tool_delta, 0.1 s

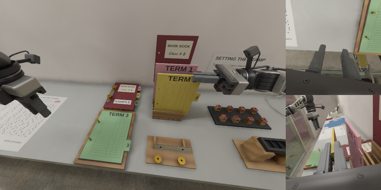R 177 196 307, -99 0 11, 11 0 99, 6. L -317 261 214, 0 100 0, 96 0 -28, 32. Base. Head 4 42. Camera 427, 0 67 74, 100 0 0

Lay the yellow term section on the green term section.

R496500500500500500495 L500500500 E500500
